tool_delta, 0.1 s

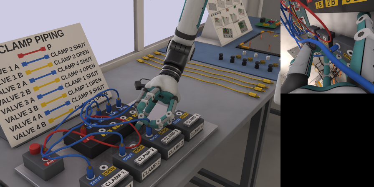R 19 469 739, -39 62 -68, 92 31 -24, 2, tips 0 -8 133, 103 -33 137, 4 8 132, -7 6 133, -105 -34 136. Base. Camera 558, 0 45 89, 100 1 0

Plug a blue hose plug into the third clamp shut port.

R507503506500500500498t500504498i501499499m499497499r504498498l499500500 B500500500
